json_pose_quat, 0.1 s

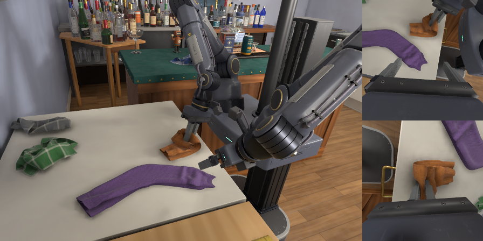R 339 26 811, 33 10 -94, 90 27 35, 13. L 357 256 887, 7 -67 -74, -99 -10 0, 110. Base. Camera 685 681 1301, -37 -79 -49, -91 40 4
{"right": {"position": [0.339, 0.026, 0.811], "rotation": [0.106, 0.586, 0.791, 0.141], "gripper": 0.013}, "left": {"position": [0.357, 0.256, 0.887], "rotation": [0.242, 0.692, -0.625, 0.268], "gripper": 0.110}, "base": [0.000, 0.000, 0.000]}

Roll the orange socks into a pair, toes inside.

{"right": {"position": [0.345, 0.025, 0.831], "rotation": [0.087, 0.589, 0.795, 0.113], "gripper": 0.006}, "left": {"position": [0.356, 0.256, 0.887]}}
